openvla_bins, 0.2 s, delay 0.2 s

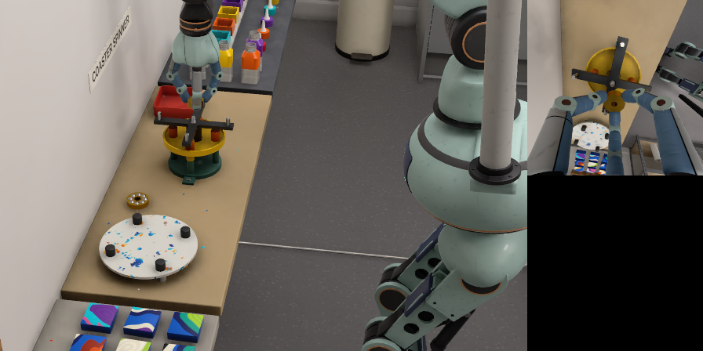R -133 -152 1739, -4 82 57, 92 26 -31, 25, tips 0 -21 146, 18 9 146, -18 9 145. Base. Camera 1840, 2 -82 -57

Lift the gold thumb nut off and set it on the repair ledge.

132 134 123 128 150 144 19 128 128 128 128 128 128 128 128 128 128 128 128
